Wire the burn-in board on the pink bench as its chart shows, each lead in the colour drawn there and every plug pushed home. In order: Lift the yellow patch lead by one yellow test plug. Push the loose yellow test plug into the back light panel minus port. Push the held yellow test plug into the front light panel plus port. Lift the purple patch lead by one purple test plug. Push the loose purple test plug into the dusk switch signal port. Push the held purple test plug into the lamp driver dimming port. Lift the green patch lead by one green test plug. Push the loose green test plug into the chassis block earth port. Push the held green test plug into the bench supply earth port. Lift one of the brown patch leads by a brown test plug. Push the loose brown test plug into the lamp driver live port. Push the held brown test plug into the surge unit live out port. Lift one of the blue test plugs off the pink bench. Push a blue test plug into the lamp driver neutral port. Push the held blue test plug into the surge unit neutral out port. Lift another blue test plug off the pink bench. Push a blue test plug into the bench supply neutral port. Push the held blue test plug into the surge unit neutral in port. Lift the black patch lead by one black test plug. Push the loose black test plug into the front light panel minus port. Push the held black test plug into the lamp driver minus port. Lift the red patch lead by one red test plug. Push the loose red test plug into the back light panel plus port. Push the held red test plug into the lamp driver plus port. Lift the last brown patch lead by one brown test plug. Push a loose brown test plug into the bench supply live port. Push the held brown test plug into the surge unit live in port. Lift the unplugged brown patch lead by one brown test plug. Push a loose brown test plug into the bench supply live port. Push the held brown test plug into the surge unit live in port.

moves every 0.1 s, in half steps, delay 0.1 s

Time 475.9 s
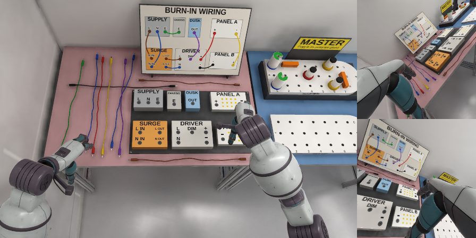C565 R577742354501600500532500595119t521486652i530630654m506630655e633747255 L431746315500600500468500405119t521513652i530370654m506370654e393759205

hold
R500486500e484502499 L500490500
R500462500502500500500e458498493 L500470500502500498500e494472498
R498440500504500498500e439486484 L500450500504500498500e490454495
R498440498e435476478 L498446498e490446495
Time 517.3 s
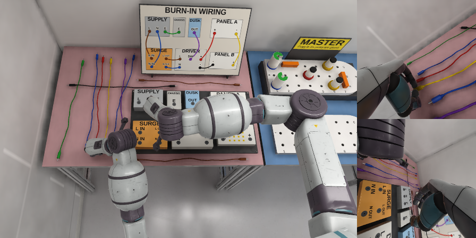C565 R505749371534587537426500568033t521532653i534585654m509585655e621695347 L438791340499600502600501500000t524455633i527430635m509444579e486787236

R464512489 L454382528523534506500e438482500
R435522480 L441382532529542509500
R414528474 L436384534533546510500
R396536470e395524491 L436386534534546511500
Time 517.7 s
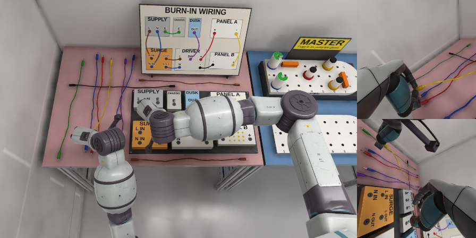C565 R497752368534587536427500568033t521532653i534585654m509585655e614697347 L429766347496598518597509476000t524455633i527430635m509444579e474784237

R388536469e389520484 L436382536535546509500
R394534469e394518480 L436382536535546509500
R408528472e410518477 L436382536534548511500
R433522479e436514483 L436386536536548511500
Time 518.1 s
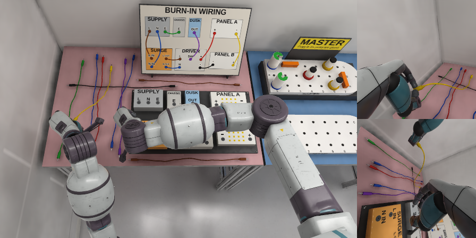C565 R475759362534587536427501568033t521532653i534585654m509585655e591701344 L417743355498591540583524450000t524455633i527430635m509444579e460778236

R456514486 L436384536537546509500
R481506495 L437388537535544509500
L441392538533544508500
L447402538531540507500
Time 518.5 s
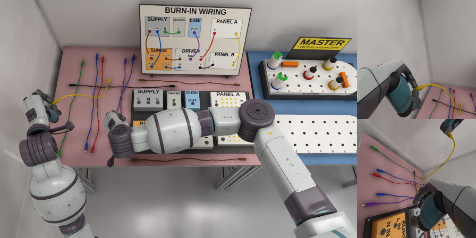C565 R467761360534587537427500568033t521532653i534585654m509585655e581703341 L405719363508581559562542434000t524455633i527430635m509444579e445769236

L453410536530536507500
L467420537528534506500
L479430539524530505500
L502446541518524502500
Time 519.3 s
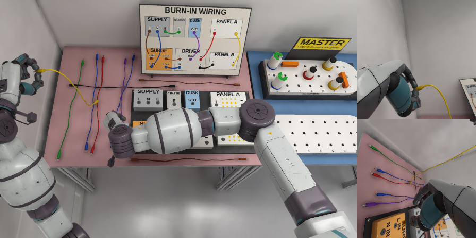C565 R467761360534587537426500568033t521532653i534585654m509585655e581703341 L402694379528566570531563429000t524455633i527430635m509444579e431752246

L545496529503506499500t503490496i503512493
L545494529501506498500
L545496529500508500500
L545494529500508500500
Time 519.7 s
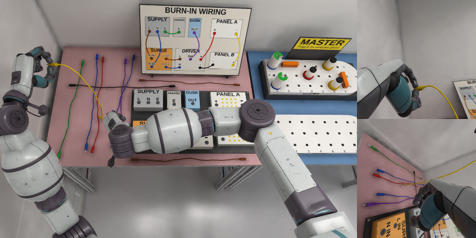C565 R467761360534587537426500568033t521532653i534585654m509585655e581703341 L412692385532565569528563428000t524455633i530431635m509444579e434752252

L545496529500506500500
L542494526500506500500
L533496521
L519500513501504498500
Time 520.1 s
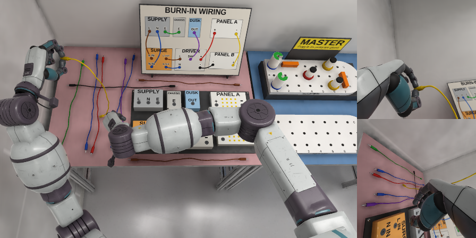C565 R467761360534587537427500568033t521532653i534585654m509585655e581703341 L421691391535565567524563426000t524455633i530431635m509444579e436751256

hold
hold
hold
hold
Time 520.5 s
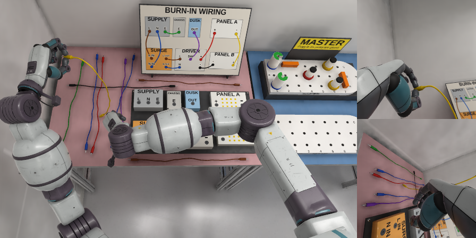C565 R467761360534587537426500568033t521532653i534585654m509585655e581703341 L422691392536565567524563426000t524455633i530431635m509444579e437751258

hold
hold
hold
Lt504490496i500512492
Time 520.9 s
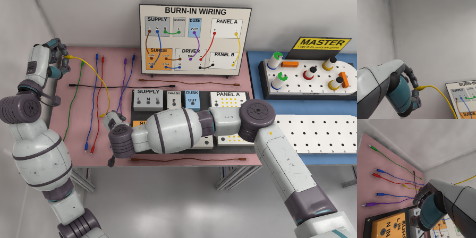C565 R467761360534587537426500568033t521532653i534585654m509585655e581703341 L422691392536565567524563426000t524455633i530431635m509444579e437751258

hold
hold
hold
hold
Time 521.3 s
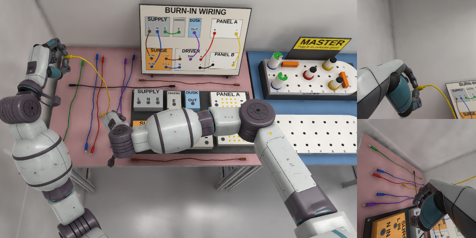C565 R467761360534587537426500568033t521532653i534585654m509585655e581703341 L422691392536565567524563426000t525455633i529431635m509444579e437751258

hold
hold
hold
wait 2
R480508501500500506500
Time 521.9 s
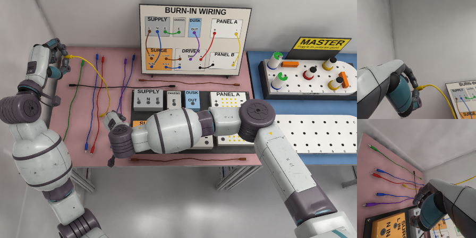C565 R467761360534587537426500568033t521532653i534585654m509585655e581703341 L422691392536565567524563426000t525455633i529431635m509444579e437751258

R460516500500500513500
R430528500501500522500 L500500500
R408536502504500529500e458538474
R394546510504500536500e454546468
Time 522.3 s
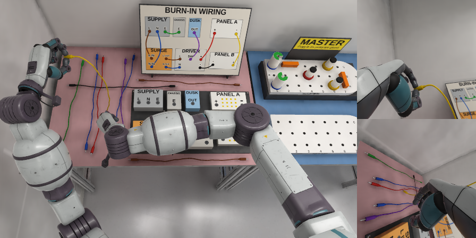C565 R457765360525590537427492568033t521532653i534585654m509585655e578707339 L423691392536565567524563426000t525455633i529431635m509444579e437751258

R395550523504498540500e461552466
R422556554504498542500e487556476
R455556581504498540500e510552485
R484556590503500531500e519544490
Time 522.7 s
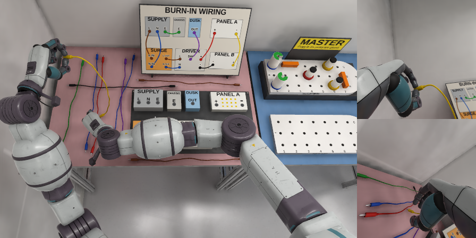C565 R437776367502592539432473568033t522532653i534585654m509585655e569716333 L422691392536565567524563426000t525455633i529431635m509444579e437750258

R496554575505498521500e515536488
R499556555504498512500e505532487
R500554540e499526487
R500548530500500504500e494522487
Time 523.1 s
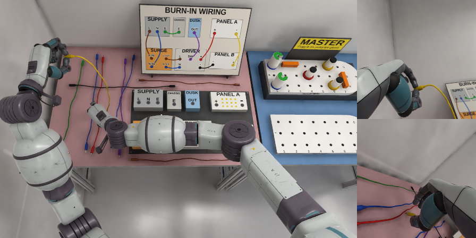C565 R435787381490591540435464567033t522532653i534585654m509585655e571724330 L423691392536565567524563426000t525455633i529431635m509444579e437750258

R502538524e495516490
R503522514
hold
hold
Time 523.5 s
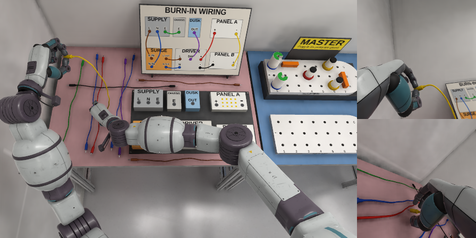C565 R435793385489591540435463567033t522532653i534585654m509585655e570727328 L422691392536565567524563426000t525455633i529431635m509444579e437750258

hold
R500502500
Lt505490496
hold
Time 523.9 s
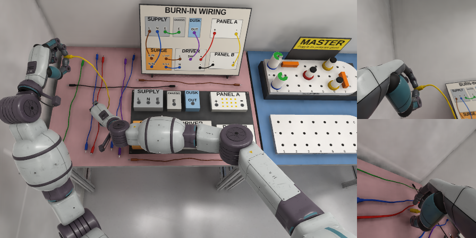C565 R436794385489591540435463567033t522532653i534585654m509585655e570727328 L422691392536565567524563426000t525455633i529431635m509444579e437750258

hold
hold
hold
hold
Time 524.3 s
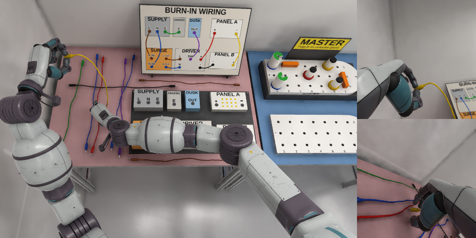C565 R436794385489591540435463567033t522532653i534585654m509585655e570727328 L422691392536565567524563426000t527456633i529431635m509444579e437750258

R500504500
R498506499t500501500i500499500m500498500
R498506499t500505500i500496500m500495500
Ri500496500m500495500
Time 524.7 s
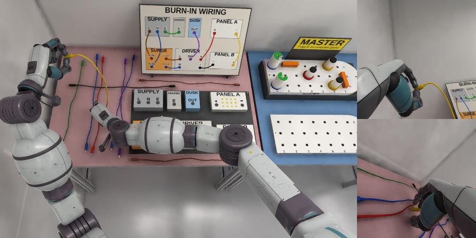C565 R435794385489591540435463567031t522532653i534584654m509583655e570727328 L422691392536565567524563426000t527456633i529431635m509444579e437750258

Rt500504500i500495500m500495500
Rt500503500i500495500m500495500
Rt500503500i500495500m500495500
Rt500504500i500495500m500494500
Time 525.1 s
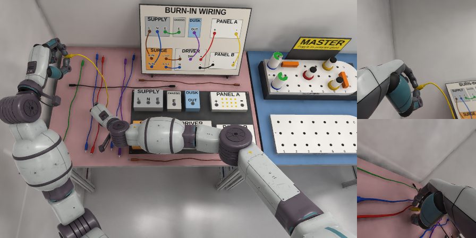C565 R435795385489591540435463567019t522538653i534578655m509577655e570727328 L422691392536565567524563426000t527456633i529431635m509444579e437750258

Rt500504500i500495500m500494500
Rt499504500i500495500m500494500 Lt501489496
Rt499504500i500495500m500494500
Rt500504500i500495500m500494500
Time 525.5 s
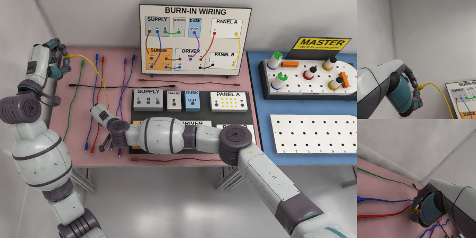C565 R435795385489591540435463567008t521542653i534572655m509569655e570727328 L422691392536565567524563426000t527456633i529431635m509444579e437750258

Rt500501500i500499500m500499499
Rt501504498i499498499m500498498
Rt501509497i499497498m500497497
Rt501511497i499496498m499495498
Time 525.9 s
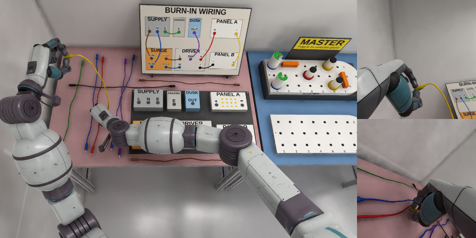C565 R435794385489591540435463567005t522543653i534570655m509567654e570727328 L422691392536565567524563426000t526456634i529431635m509444579e437750258

Rt501509497
Ri499495498
Rt500508498
Ri499494498
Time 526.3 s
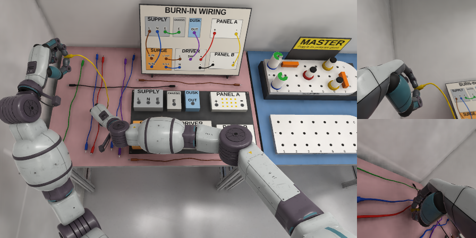C565 R435794385489591540435463567002t522546652i534570654m508566654e570727328 L422691392536565567524563426000t526456634i529431635m509444579e437750258

hold
hold
hold
hold
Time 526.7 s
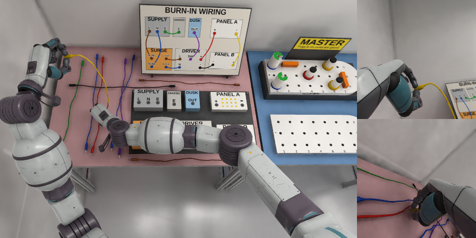C565 R435794385489591540435463567002t521546653i534570654m508566654e570727328 L422691392536565567524563426000t526456634i529431635m509444579e437750258

hold
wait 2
R500480500499500497500
R502454501500500496500
R506416502499498491500e510448529
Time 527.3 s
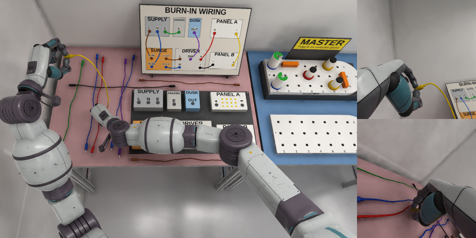C565 R436794385490591540435463567001t521546652i534569654m508566654e570727328 L422691392536565567524563426000t526456634i529431635m509444579e437751258

R523398502498496489500i499495499m500497499e524432539 L503500499
R557398506499496487500e555430548 L522504499
R595420509497496484500t501507498e586442549 L544506501502498501500
R626458512495496483500i499495498m500496498e610462547 L576514502504498501500
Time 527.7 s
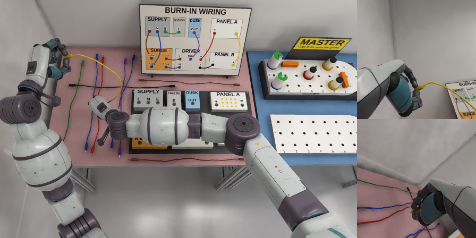C565 R440775385495591540432467565000t521547652i534568654m508565654e576715335 L423691392536564567524563426000t526456634i529431635m509444579e438751258

R640482513495498485500e622472539 L601514503506498500500
R646498514497498486500e627478530 L620514504508496501500
R644496515497498486500e626476521 L631516504509496499500
R643500512497496486500e624474512 L633518502509498499500
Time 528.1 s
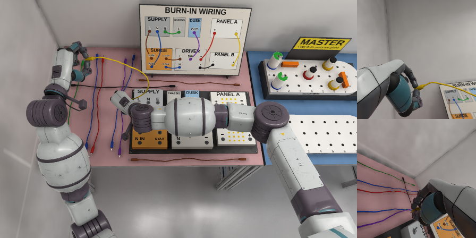C565 R467769388503592539427475564000t521547652i534568654m509564654e600709343 L442694392534562570525566429000t526456634i529431635m509444579e447760257

R643500512497496486500e623472507 L635520503509498499500
R643500512497498486500e621470500 L635520503509496499500
R644504513495498485500e619472495 L636526506506496500500e573540493
R644500515497498486500e619468489 L633522509508498501500e532524484
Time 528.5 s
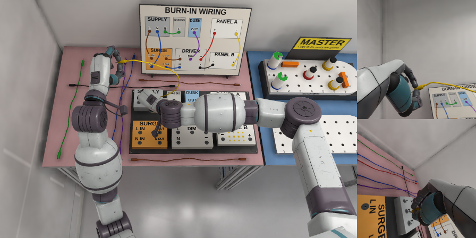C565 R496769390510592538424483562000t521547652i534568654m509564654e625704345 L469698393533557575528570434000t526456634i529431635m509444579e466771258

R644498515497498486500e618466482 L631526510509498499500e508514479
R641504510497498486500e615470477 L629536514507498498500e511516483
R641500512496498488500e614468470 L630534516509498499500e510508491
R644500513496498488500e609468464 L631538521509498499500e507502498
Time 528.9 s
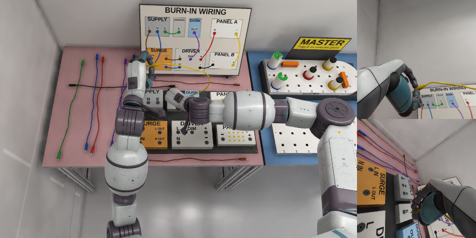C565 R525769392517591537422490561000t521547652i534568654m509564654e649698341 L496703395531553579529573439000t526456634i529431635m509444578e471775255

R646502516497498486500e607468459 L628544524509498499500e509500505
R642500514497496486500e602468455 L627542526509498499500e516498514
R642500514497496486500e598470449 L627542526509498499500e522496521
R643502512496498488500e595470446 L625544525509498499500e524494526
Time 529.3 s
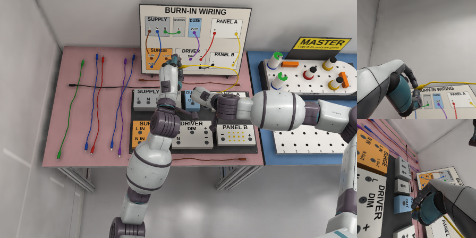C565 R555769395525590536420498559000t521547652i534568654m509564654e671692333 L522711400530548582531577444000t526456634i529431635m509444579e474775256

R642500514496498488500e589472443 L623544524508498501500e543500527
R638502513496498488500e582474441 L613540523508498501500e577512518
R632504513498498489500e573480442 L601534520506498500500e595520508
R613522518498498489500e553490454 L576526513504498500500e583518501
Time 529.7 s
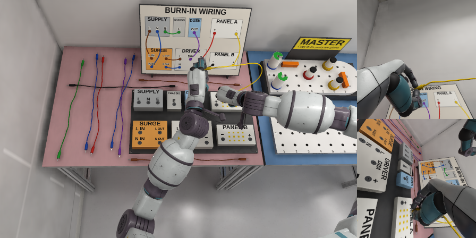C565 R584769397531588535418506558000t521547652i534568654m509564654e689687321 L547720405529543586532580449000t526456634i529431635m509444578e484776261

R588542522e532502471 L548518507504498500500e556512497
R549550522t500508498m500497499 L519510505503500499500e529506498
R523540519
R507524511501500498500
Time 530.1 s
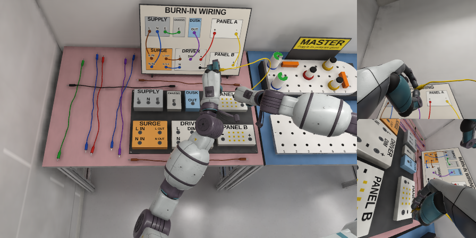C565 R603775401535587534418511557000t521547652i534568654m509565654e697686314 L558723407528540587533581452000t526456634i529431635m509444578e497778261

R503510503
hold
hold
hold
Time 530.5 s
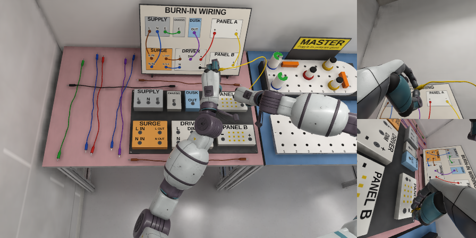C565 R604779402536587535418511557000t521547653i534568654m509565654e697687314 L558723407528540587533581452000t526456634i529431635m509444578e497778261

hold
hold
L499500502
hold
